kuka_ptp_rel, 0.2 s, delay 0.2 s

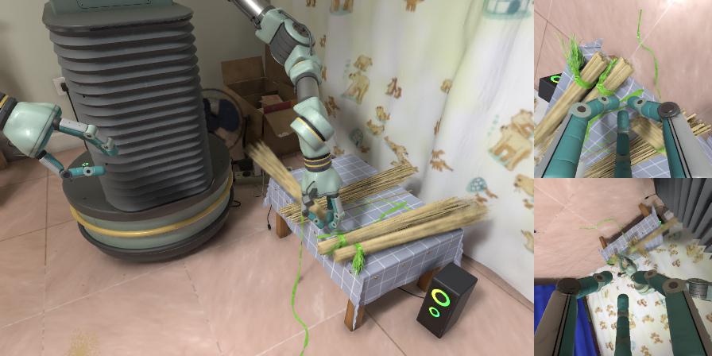R joints 39 51 -52 111 -106 63 92, 449 -120 529, 13 76 -64, -40 63 67, 36, tips 0 -26 147, 22 13 147, -22 13 147. L joints 50 30 -72 57 -151 72 -100, 587 307 296, 20 11 -97, -37 -91 -18, 14, tips 0 16 147, 13 -7 146, -13 -7 146. Torso joints 25. Camera 1063 -102 834, -74 38 -56, 47 88 -2

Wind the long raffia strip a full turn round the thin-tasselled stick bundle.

R: GRIP(36.3)
L: PTP_REL {A1 2.17, A2 -3.22, A3 -9.01, A4 0.01, A5 -4.32, A6 3.00, A7 8.48}
L: GRIP(19.7)
